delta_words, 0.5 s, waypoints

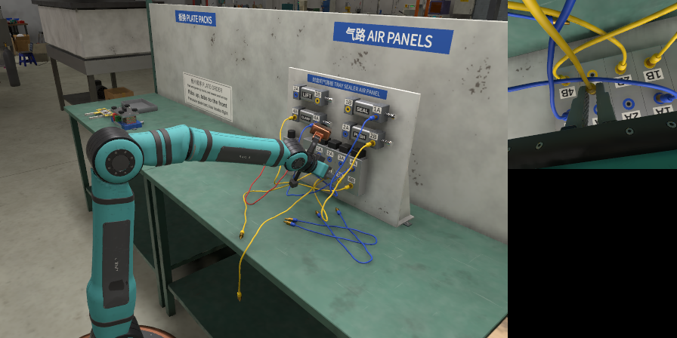R 269 601 1286, 66 56 51, -61 0 79, 12. Base. Camera 1597, 0 41 91, 100 0 0

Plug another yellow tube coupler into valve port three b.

R right 0 close 12 B500500500
